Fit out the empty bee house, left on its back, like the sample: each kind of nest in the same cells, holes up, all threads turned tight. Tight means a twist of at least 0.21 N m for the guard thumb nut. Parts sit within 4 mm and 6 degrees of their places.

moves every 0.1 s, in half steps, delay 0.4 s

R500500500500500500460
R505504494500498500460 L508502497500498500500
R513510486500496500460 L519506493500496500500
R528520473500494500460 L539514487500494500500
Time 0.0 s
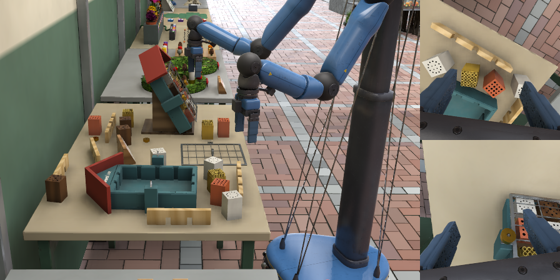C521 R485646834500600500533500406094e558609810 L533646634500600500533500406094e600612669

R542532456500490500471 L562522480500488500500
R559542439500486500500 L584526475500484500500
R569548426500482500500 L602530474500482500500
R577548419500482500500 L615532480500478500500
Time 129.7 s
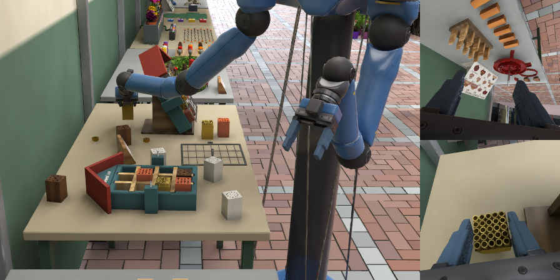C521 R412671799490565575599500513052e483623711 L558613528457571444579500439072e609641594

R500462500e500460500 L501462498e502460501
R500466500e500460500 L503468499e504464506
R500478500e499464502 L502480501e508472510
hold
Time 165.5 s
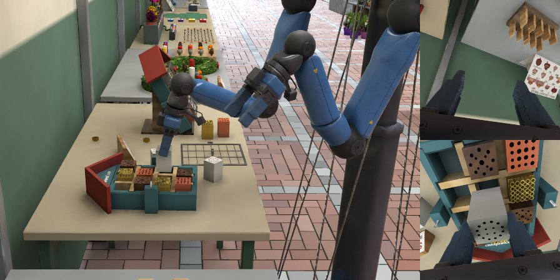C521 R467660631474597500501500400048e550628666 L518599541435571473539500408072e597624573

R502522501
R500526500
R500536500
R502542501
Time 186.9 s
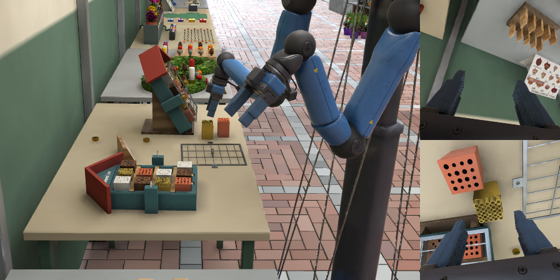C521 R504671766474597498506500400070e561628700 L519599541435571473538500408072e597624573

R497508501500500500496
R496518500
R491532500
R487540499
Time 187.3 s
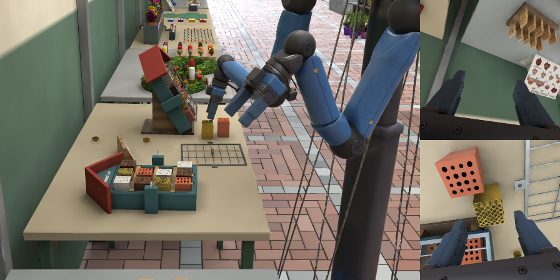C521 R504673766474597499505500400070e561629699 L519599541435571473539500408072e597624573

R489534499500500500496
R494522499
R498512499
R500506500502500501496
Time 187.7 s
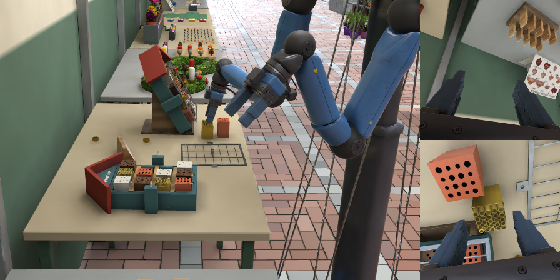C521 R502680766474597498505500400066e560628700 L519599541435571473539500408072e597624573

hold
R500502500500500500496
hold
R500500500500500500496
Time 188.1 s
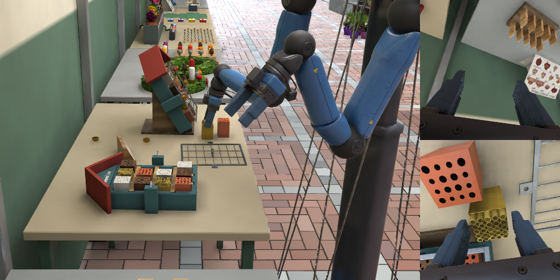C521 R501683766474597499505500400058e560628700 L518599541435571473539500408072e597624573

hold
R500498500500500500496
hold
R500500500500500500496
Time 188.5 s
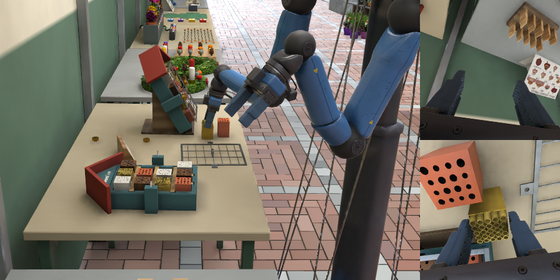C521 R501684766474597499505500400050e560628700 L519599541435571473539500408072e597624573

R500494500
R500480500
R500458500
R500430500
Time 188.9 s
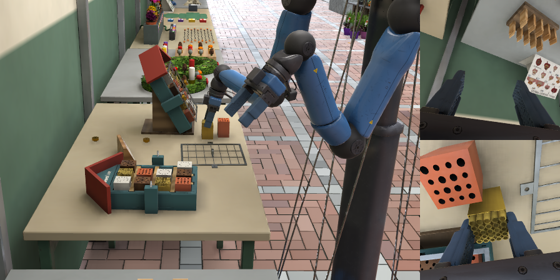C521 R501684766474597499505500400048e560628700 L519599541435571473539500408072e597624573

R504412495
R508406488500498500500
R518422471504494502500
R533448447505492503500
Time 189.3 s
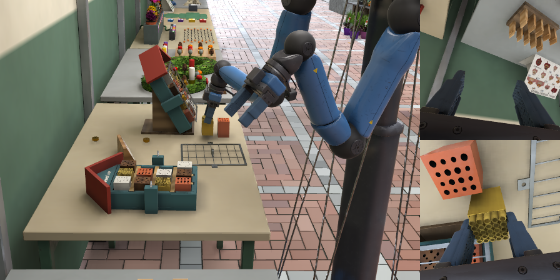C521 R501674766474597499505501400048e560628700 L518599541435571473539500408072e597624573

R537472420507486503500
R526486400509476504500
R500496390506468505500
R465500389503460503500
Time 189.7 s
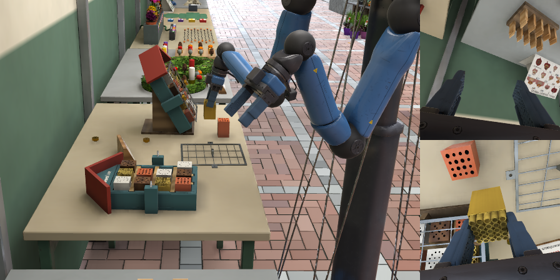C521 R505658759473596501509504400048e562630696 L518599541435571473539500408072e597624573

R442502392502454501500
R435502393500452500500
R436502391499452502500
R442502387499452502500
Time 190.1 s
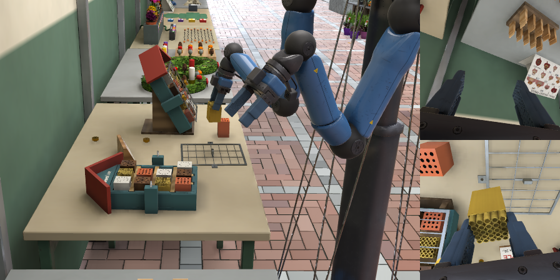C521 R505656736470595500532510406048e571632682 L519599540435571473539500408072e597624573

R454500380499452502500
R464498378499452502500
R474500376499452502500
R482500373499452502500
